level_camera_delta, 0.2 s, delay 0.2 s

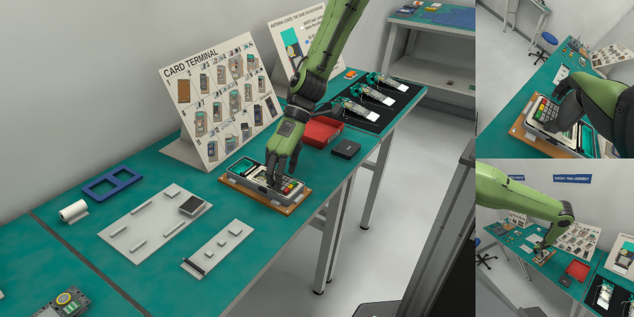R 115 555 726, -1 100 -3, -61 -3 -79, 57, tips 15 11 125, 24 83 126, 7 83 126, -10 40 66. Base. Camera 1443, 0 57 82, 100 0 0

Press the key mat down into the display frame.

R500504500500500500503t500498500i500501500m500501500r500500501 B500500500
